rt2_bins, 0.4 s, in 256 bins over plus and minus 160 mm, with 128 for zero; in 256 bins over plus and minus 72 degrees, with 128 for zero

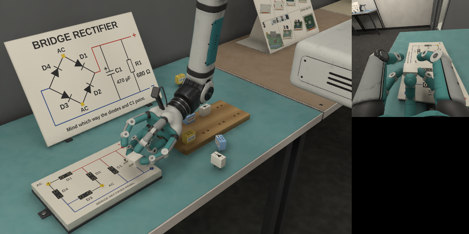R 461 320 84, -14 94 -32, 54 -20 -82, 38, tips 0 -37 146, 35 -11 147, 13 20 148, 12 -17 93, -23 -6 148. Camera -124 735 632, 62 -58 -53, -67 -74 1

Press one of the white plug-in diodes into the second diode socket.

0 143 151 139 97 147 156 218 128 128 128 128 128 128 128 128 128 128 128 128 128 128 128
